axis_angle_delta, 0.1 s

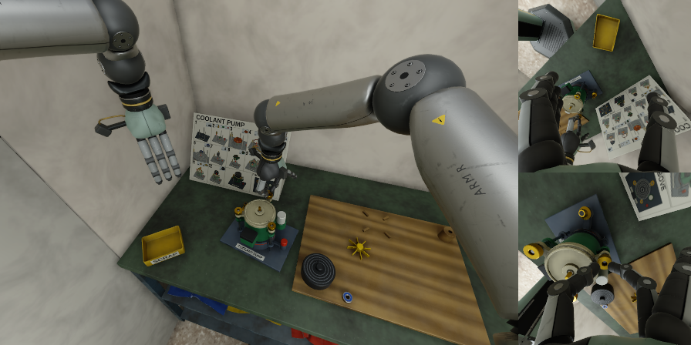R 627 -44 1037, -1 1 -100, 69 -72 -1, 10, tips 0 -16 144, 23 103 129, 0 12 145, -23 102 129. L 587 246 1225, -1 0 -100, 87 49 -1, 126, tips 0 76 145, 23 -74 147, 0 -74 147, -23 -74 147. Base. Head -1 45. Camera 139 0 1617, 70 -1 -71, -2 -100 0

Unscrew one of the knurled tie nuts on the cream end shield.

right position: 0.0 0.0 0.1; gripper: 1.5; thumb: 0.0 -0.2 0.0; index: 0.0 -0.1 0.0; middle: 0.0 0.3 0.1; ring: 0.0 -0.1 0.0
left position: 0.0 0.0 0.0
base: 0.0 0.0 0.0
